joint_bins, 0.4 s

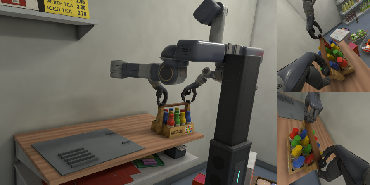R joints 85 70 -78 91 94 -73 -41, 451 -375 220, -1 1 -100, 74 67 0, 41, tips 14 20 124, 24 76 125, 6 75 125, -10 41 63, -21 39 58. L joints 13 86 -94 83 95 -49 -14, 456 -108 219, 0 -1 -100, -16 99 -1, 40, tips 16 -19 124, 24 -74 125, 6 -74 125, -10 -40 62, -21 -40 57. Torso joints 699. Base. Camera -626 956 564, 77 -61 -19, -61 -79 8

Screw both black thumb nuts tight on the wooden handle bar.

127 129 129 127 129 127 129 132 128 124 129 128 132 128 128 132 128 128 128 129 128 128 129 128 129 129 128 128 127 129 132 127 132 128 128 124 128 129 124 128 128 128 130 128 128 128 128 128 128 128
